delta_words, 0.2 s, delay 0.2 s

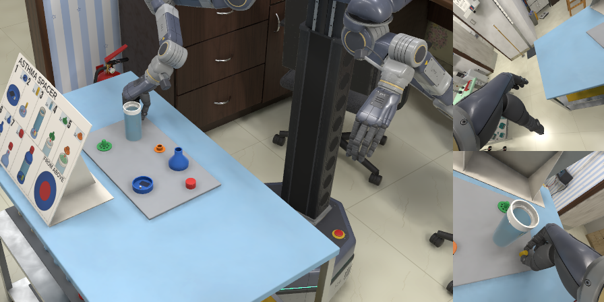R -233 1217 1685, 0 100 0, -99 0 -13, 3, tips 15 32 125, 16 56 127, 6 44 74, -10 40 66, -21 39 60. L 364 976 1276, 0 100 0, 61 0 79, 96, tips 15 12 123, 21 -106 124, 4 -106 125, -13 -107 122, -28 -104 102. Base. Camera 1251, 2 62 78, 100 -4 0

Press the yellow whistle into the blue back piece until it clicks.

R up 6 close 3t501513496i501489495m500500495r500500495l502500495 L right 0 tipaway 0 B500500500
